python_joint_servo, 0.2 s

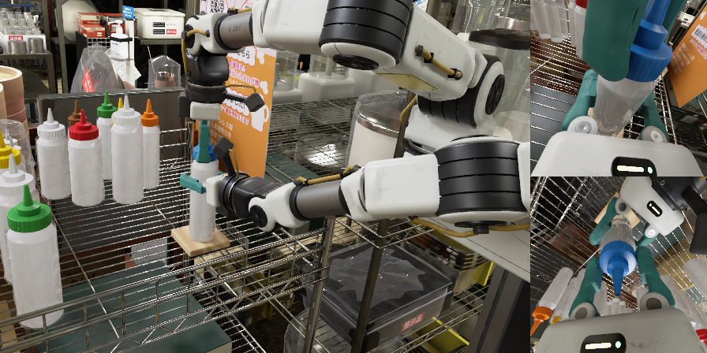R joints -14 69 -82 109 -108 -76 119, 342 -458 192, 0 1 -100, 50 87 1, 41. L joints -37 96 55 51 118 23 -8, 341 -467 132, 15 -98 -13, -99 -15 0, 46. Torso joints 754. Camera 721 236 500, -55 -73 -41, -82 56 9
right.servo_j([-0.247, 1.201, -1.432, 1.905, -1.884, -1.332, 2.068])
right.gripper.move(0.041)
left.servo_j([-0.647, 1.681, 0.966, 0.893, 2.054, 0.409, -0.144])
left.gripper.move(0.046)
torso.move(0.754)

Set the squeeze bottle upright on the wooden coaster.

right.servo_j([-0.246, 1.214, -1.434, 1.903, -1.871, -1.339, 2.185])
right.gripper.move(0.024)
left.servo_j([-0.652, 1.685, 0.971, 0.891, 2.122, 0.420, -0.207])
left.gripper.move(0.030)
